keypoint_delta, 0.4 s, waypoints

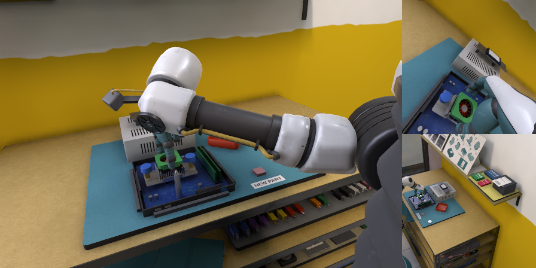R -96 276 490, 0 100 0, -34 0 94, 64, tips 15 7 124, 24 86 126, 7 86 125, -10 40 66, -21 40 60. Base. Camera 356, -3 42 91, 100 7 0

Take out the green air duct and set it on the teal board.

R500504500502501496499501504t500500500i500500500m500500500r500500500l500500499 B500500500
